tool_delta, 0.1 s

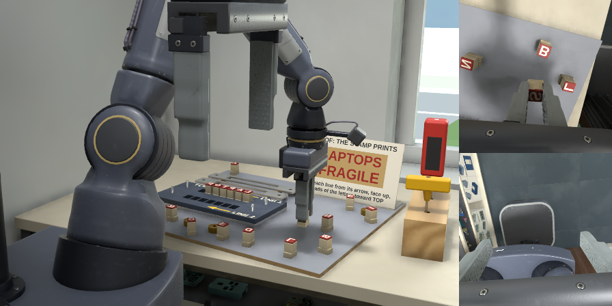R 2 89 448, 0 100 0, -43 0 -90, 110. L 136 350 1000, 1 100 0, -43 1 -90, 16. Base. Camera 427, 0 24 97, 100 -1 0

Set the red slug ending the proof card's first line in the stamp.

R500500500500500500500 L462478480499499458491 B500500500
